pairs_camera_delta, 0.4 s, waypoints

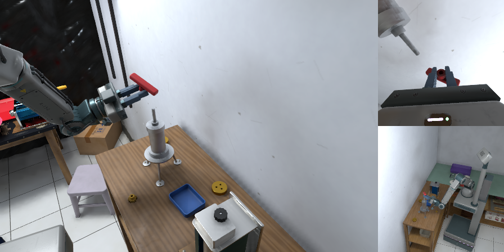R -140 -109 768, 90 -42 13, -43 -78 45, 20. Camera 676, -4 -81 -58

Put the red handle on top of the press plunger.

position x=+25 y=+34 z=+5 rotation rx=-14.6 ry=+16.8 rz=-10.2 grip=-20
